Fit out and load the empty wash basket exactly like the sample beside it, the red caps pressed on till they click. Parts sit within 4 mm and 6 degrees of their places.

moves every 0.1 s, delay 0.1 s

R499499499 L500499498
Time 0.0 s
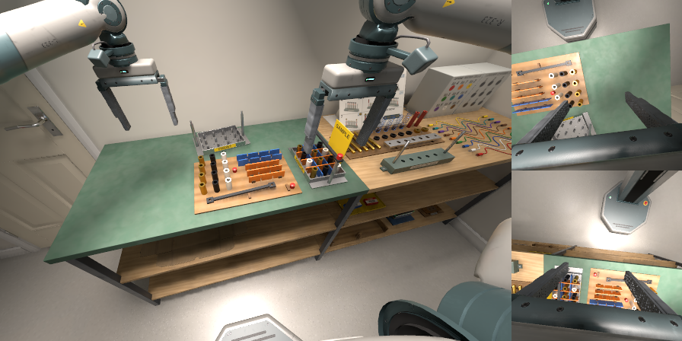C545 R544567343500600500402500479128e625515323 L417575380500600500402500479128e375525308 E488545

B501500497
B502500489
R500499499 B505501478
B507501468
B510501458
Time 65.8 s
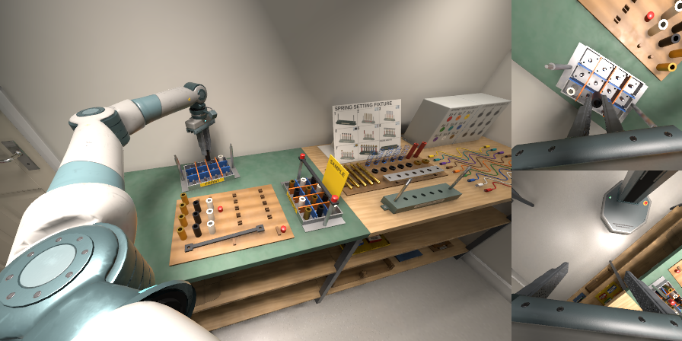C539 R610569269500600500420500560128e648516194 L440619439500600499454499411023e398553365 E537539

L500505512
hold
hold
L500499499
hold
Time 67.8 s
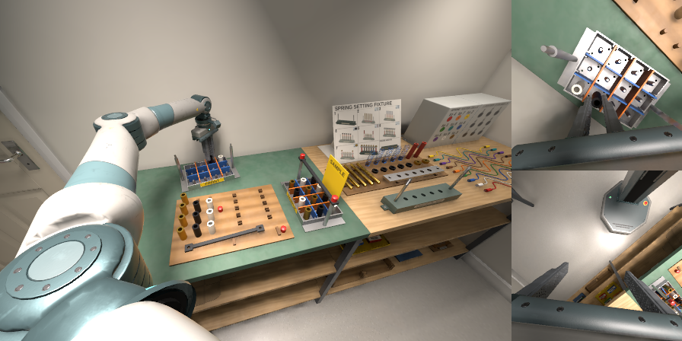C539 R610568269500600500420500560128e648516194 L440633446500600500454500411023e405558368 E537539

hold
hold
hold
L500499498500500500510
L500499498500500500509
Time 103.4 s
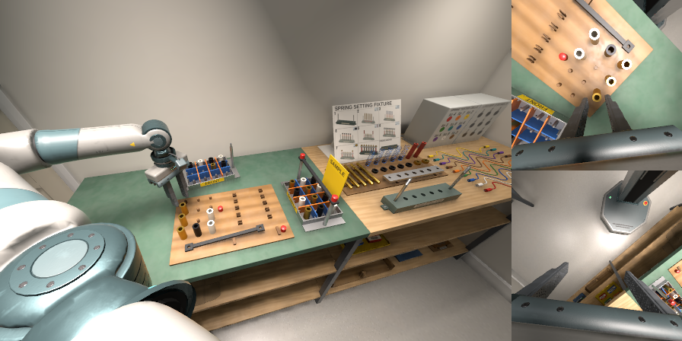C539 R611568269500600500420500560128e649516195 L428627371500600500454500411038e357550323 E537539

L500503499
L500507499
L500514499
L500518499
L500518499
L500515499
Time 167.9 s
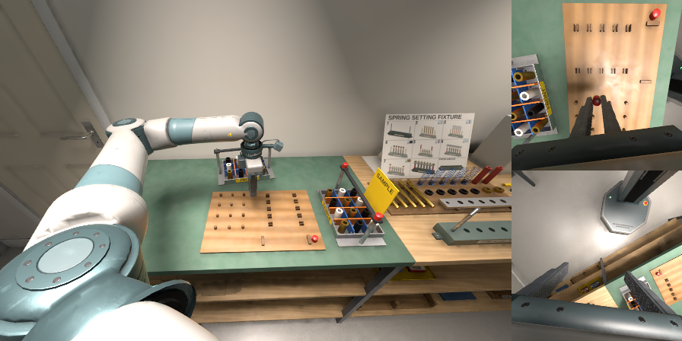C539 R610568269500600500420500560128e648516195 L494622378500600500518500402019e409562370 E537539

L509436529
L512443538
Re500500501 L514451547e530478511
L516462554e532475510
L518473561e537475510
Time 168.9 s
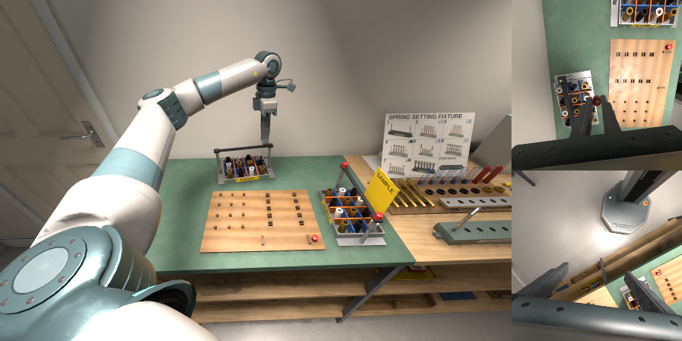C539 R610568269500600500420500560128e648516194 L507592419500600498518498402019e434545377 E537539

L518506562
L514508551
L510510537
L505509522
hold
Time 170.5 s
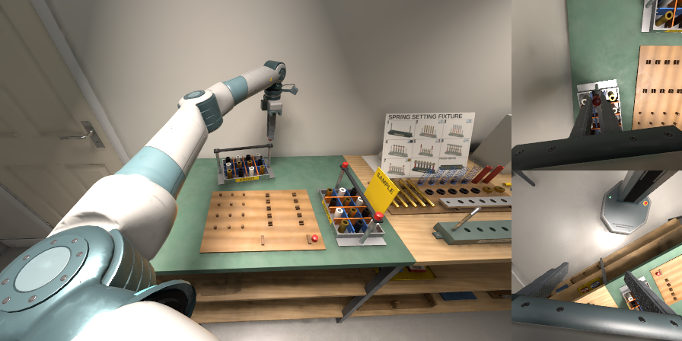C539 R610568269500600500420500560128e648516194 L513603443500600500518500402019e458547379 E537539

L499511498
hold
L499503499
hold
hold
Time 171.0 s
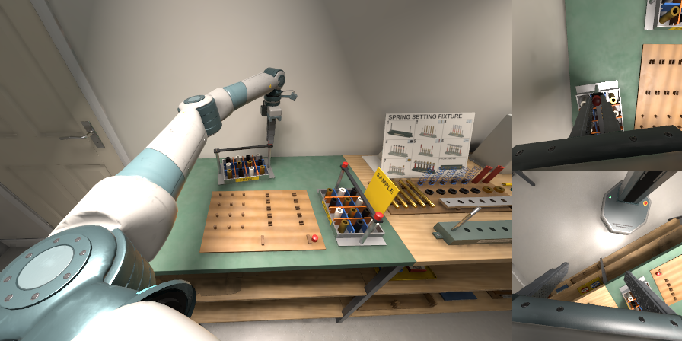C539 R610568269500600500420500560128e648516194 L513608443500600500518500402019e457550379 E537539

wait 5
L498502498
L498505498
L498509499
L499510499
L499514499
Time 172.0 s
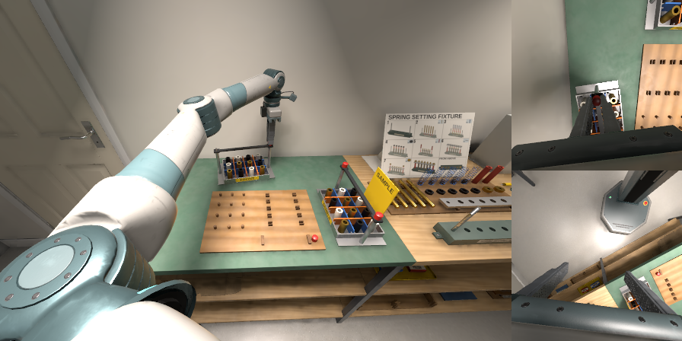C539 R610568269500600500420500560128e648516194 L513609443500600500518500402019e457550379 E537539

L499516499
L498516499
hold
hold
hold
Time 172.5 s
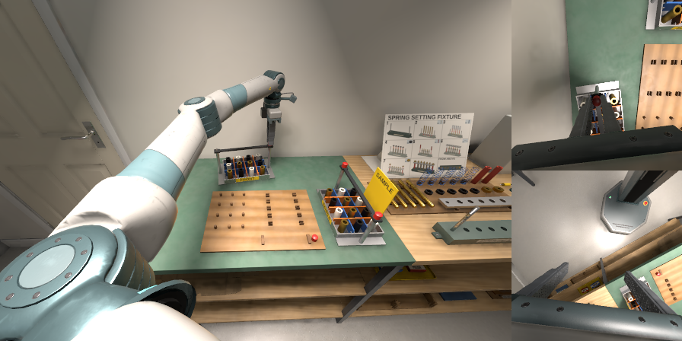C539 R610568269500600500420500560128e648516195 L514609444500600501518501402019e457551380 E537539

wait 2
L498509499
L498505499
L498501499
L498498499
L498497499
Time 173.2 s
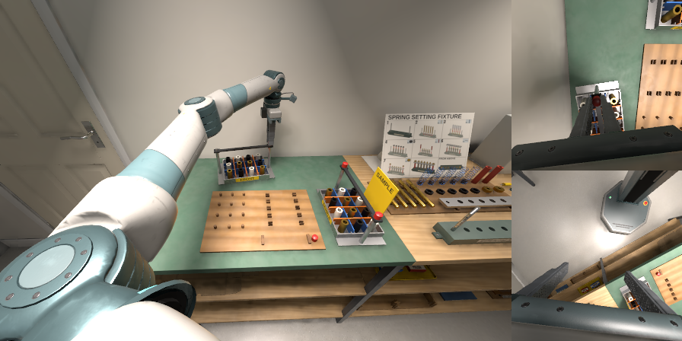C539 R610568269500600500420500560128e648516195 L513609443500600500518500402019e457551379 E537539

hold
hold
L498498499500500500511
hold
L499496498
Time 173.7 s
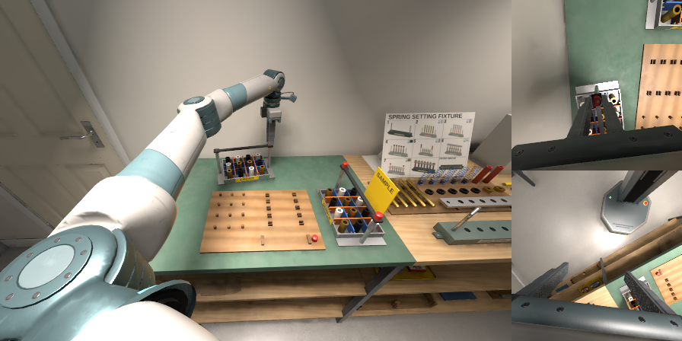C539 R610568269500600500420500560128e648516194 L513609443500600500518500402030e457551379 E537539

L500492497
L502480494
L504470487500500500504
L509466471
L514469455
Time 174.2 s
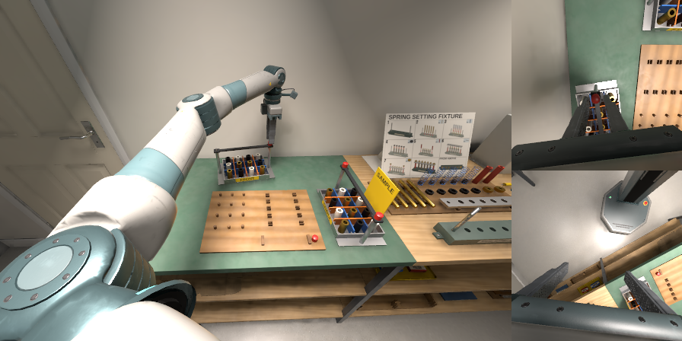C539 R610568269500600500420500560128e648516194 L514605441500600500518500402034e456548379 E537539

L517477442
L520485436
L521494433
L522500432
L521507432
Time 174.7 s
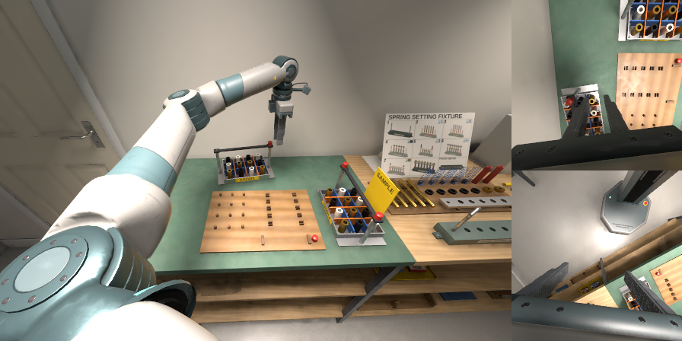C539 R610568269500600500420500560128e648516194 L522596418500600501518501402034e448547379 E537539

L521512432
L521518433e505511501
L521522434e508512501
L521526436e512512501
L520530437
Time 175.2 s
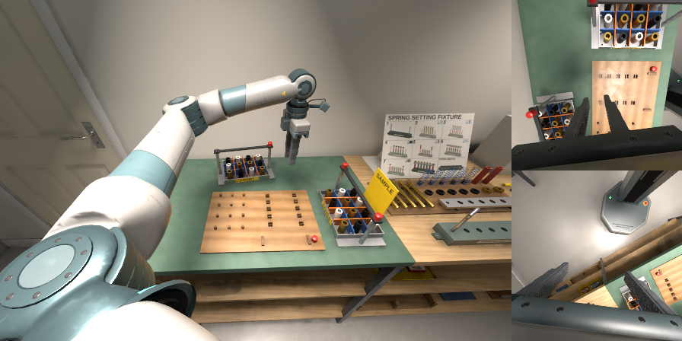C539 R610569269500600500420500560128e648516194 L530602394500600501518501402034e447551379 E537539

L520532439
L519534440
L518536441
L517536442
L517538443
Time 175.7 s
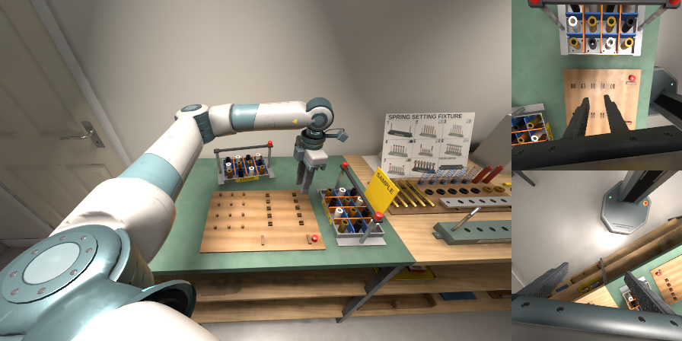C539 R610568269500600500420500560128e648516194 L538614370499600501518501402034e454557379 E537539

L517539445
L516537448
L515534454
L511526464
L507518475
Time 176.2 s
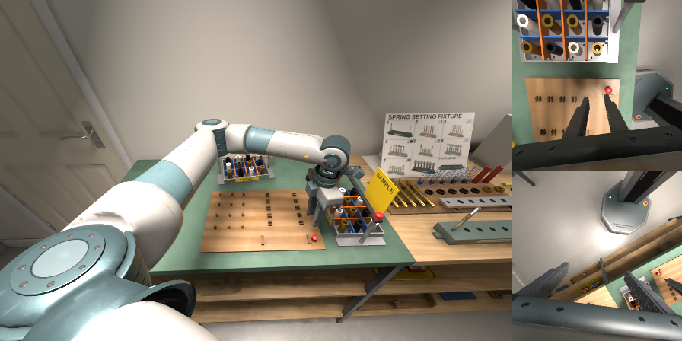C539 R610568269500600500420500560128e648516194 L545630348499600500518500402034e466567377 E537539

L503510485
hold
hold
hold
hold
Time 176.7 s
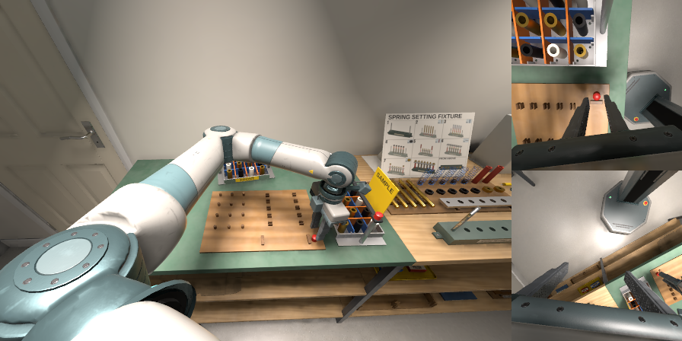C539 R610568269500600500420500560128e648516194 L547635341500600500518500402034e470571376 E537539

hold
L499499500
L499499501
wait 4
L499503499500502500500
L499507499500504500500
L499513499500509500500
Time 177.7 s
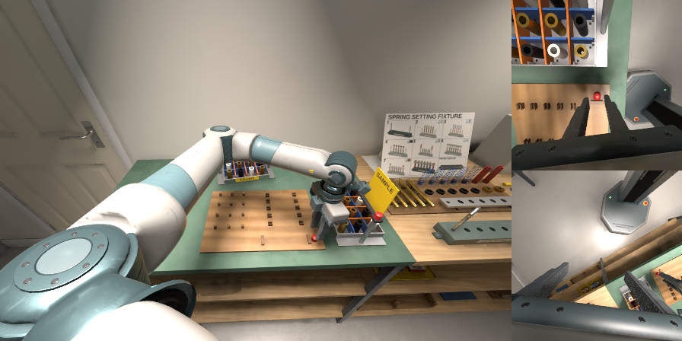C539 R610568269500600500420500560128e648516194 L547635342500600500518500402034e470571376 E537539

L499516499500513500500
L499516499500513500500
L499514499500510499500
L499510499
L499506500
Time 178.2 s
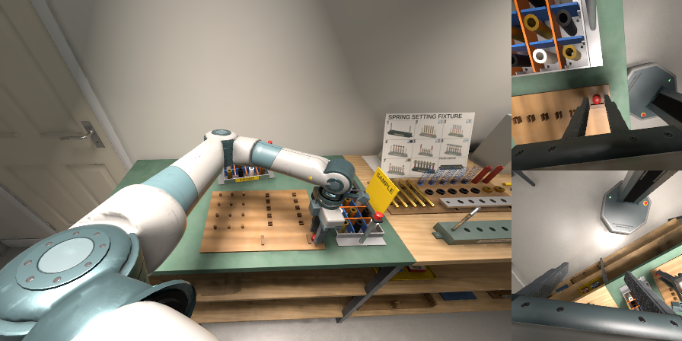C539 R610568269500600500420500560128e648516194 L547641341499600500503500400034e470574375 E537539

hold
hold
hold
L499500499500500500466
hold
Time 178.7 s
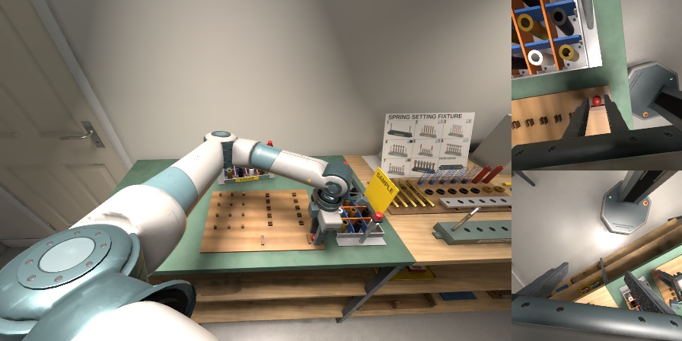C539 R610568269500600500420500560128e648516194 L547643342500600500501500400034e469575375 E537539

hold
hold
L499497500
L499493500
L499482500
L498469500
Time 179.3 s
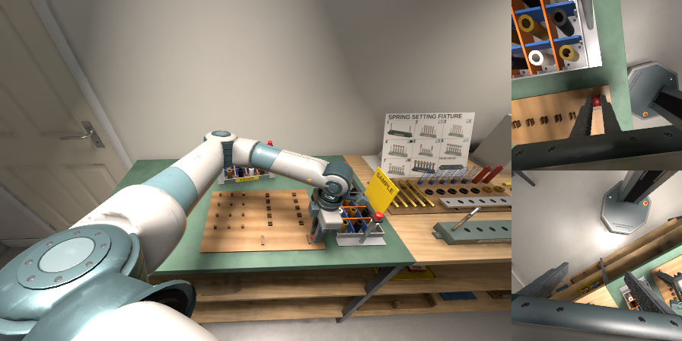C539 R610568269500600500420500560128e648516194 L547642341500600500501500400019e469574375 E537539

L497454501
L495441503
L491434507e494459506
L486431512
L479434518
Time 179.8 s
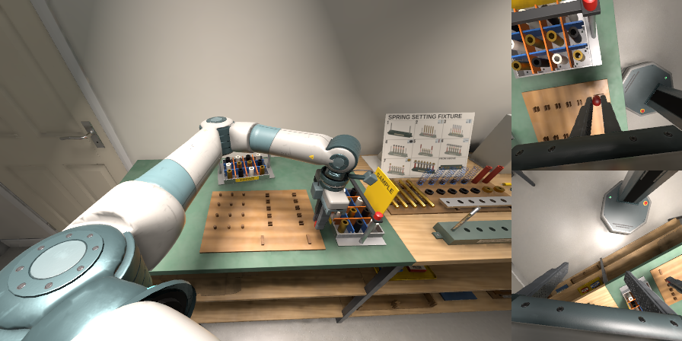C539 R610568269500600500420500560128e647516194 L546621343500600500501500400019e469564377 E537539

L473438524
L466445530e464462503
L460453536e453463502
L455463541e446470500
L451473544
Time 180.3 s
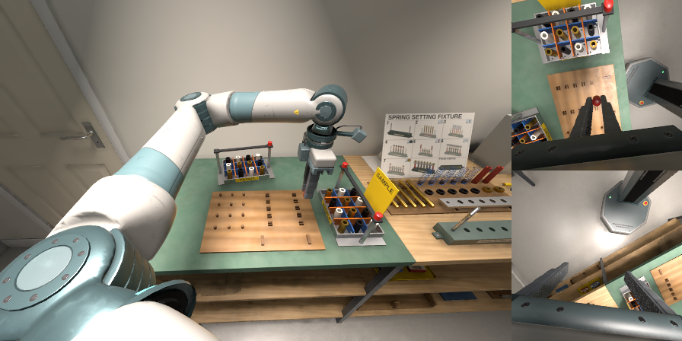C539 R610568269500600500420500560128e648516194 L532597356500600500501500400019e451546379 E537539

L448483547
L447490548
L447494549
L447497549
L446498549
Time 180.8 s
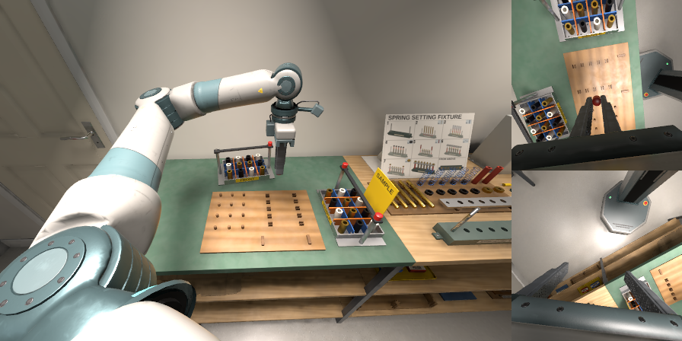C539 R610569269500600500420500560128e648516194 L513593374501600499501499400019e432545377 E537539

L446499549
L446500549e459502487
L447500549
L447499549
L447498549
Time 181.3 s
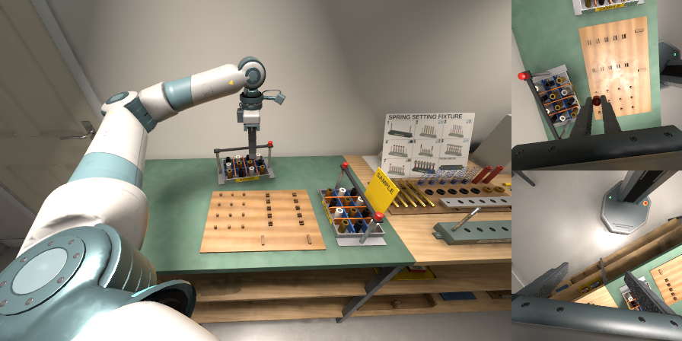C539 R610568269500600500420500560128e648516194 L492592394500600499501499400019e414546372 E537539

L446499548
L447500548
L447501548
L447501548e488499494
L449503547e492498496
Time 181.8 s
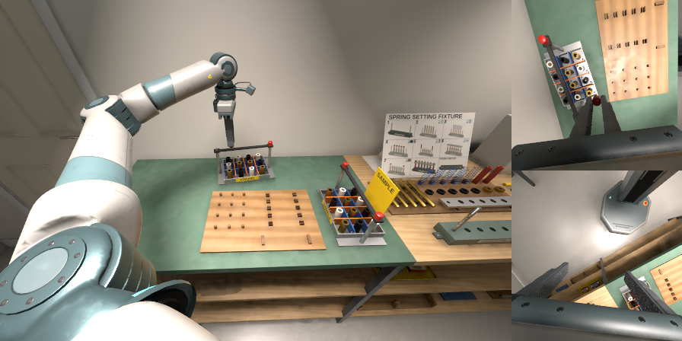C539 R610568269500600500420500560128e648516194 L471592415501600499501499400019e404547368 E537539

L453504544
L461506536
L472508526
L483507515
hold
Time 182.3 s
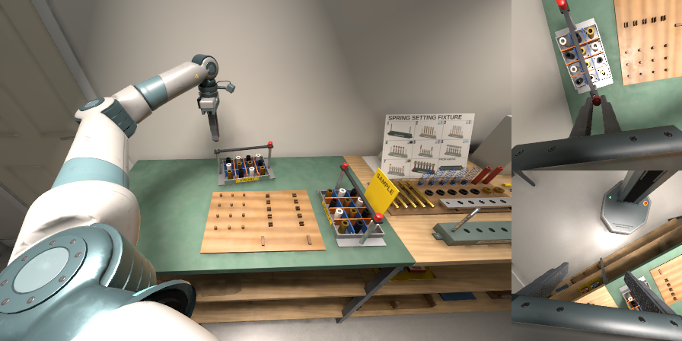C539 R610569269500600500420500560128e648516194 L454596430501600499501499400019e401548366 E537539

hold
L499499499
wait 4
L501498498
L502498498
hold
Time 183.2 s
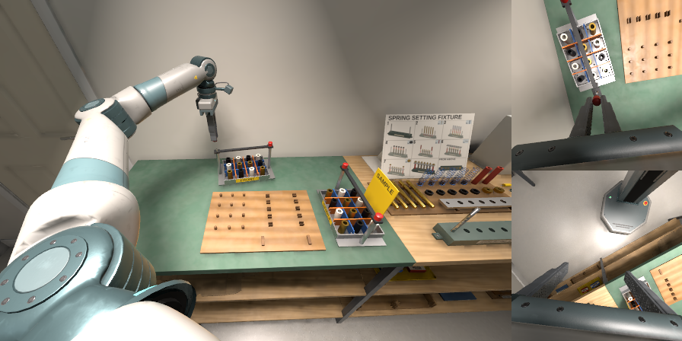C539 R610569269500600500420500560128e648516194 L452597432500600500501500400019e401548366 E537539

L501498498
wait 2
L500503498
L500508498
L500517498
L500523499
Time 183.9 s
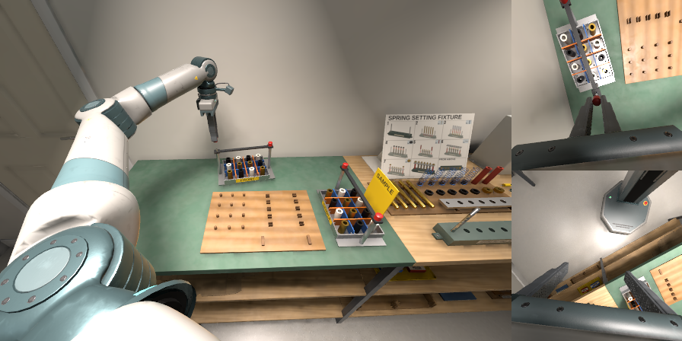C539 R610569269500600500420500560128e648516194 L453598431500600500501500400019e401549366 E537539

L500524499
L500521499
L500515498
L500510498
L500505498
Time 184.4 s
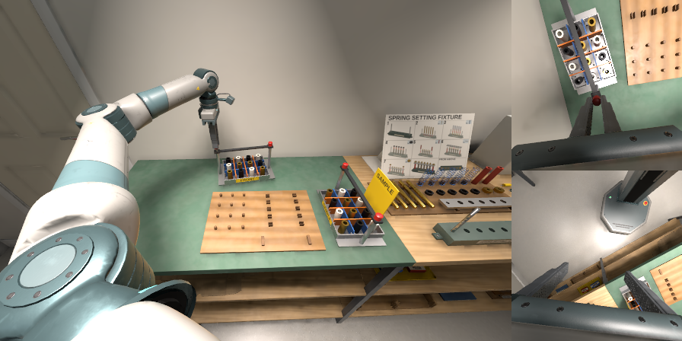C539 R610569269500600500420500560128e648516194 L453607431500600500501500400019e400552366 E537539

hold
hold
hold
hold
L501502499
L501505499
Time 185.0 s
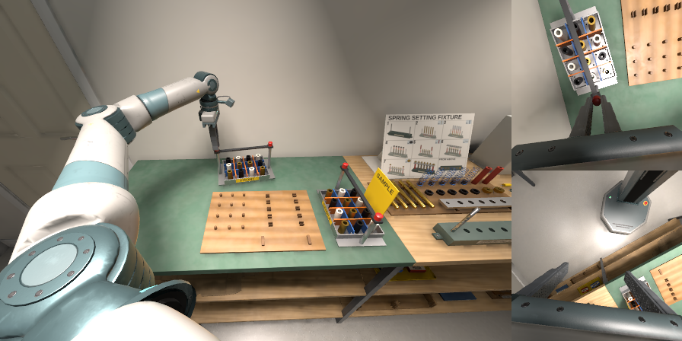C539 R610569269500600500420500560128e648516194 L453609431500600500501500400019e399552365 E537539

L500508499
L500509499
L500513499
L500515499
L500516499
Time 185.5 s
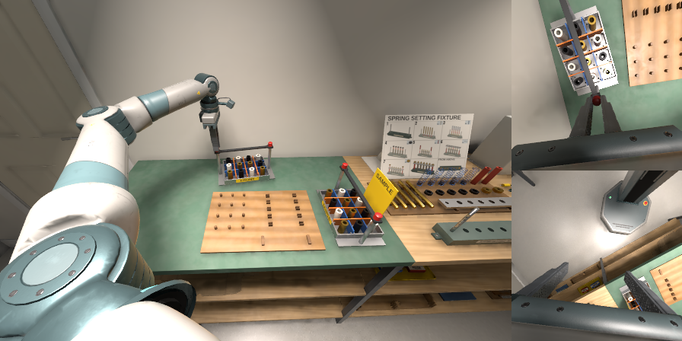C539 R611569269500600500420500560128e648516196 L453610433500600501501501400019e400553367 E537539

hold
hold
hold
hold
L499508498
L499504498
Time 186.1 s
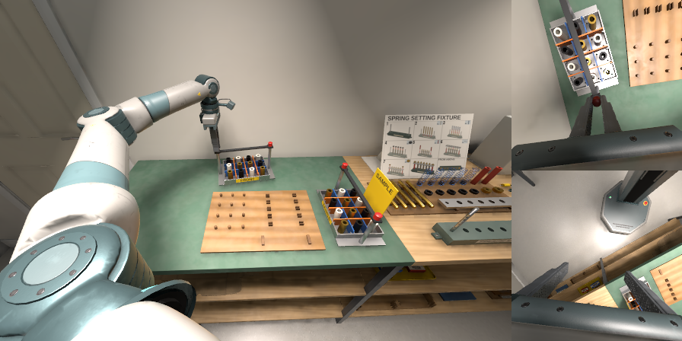C539 R611569270500600500420500560128e648516196 L453611433500600501501501400019e400553367 E537539

L500500498
L500497498
L500496498
hold
hold
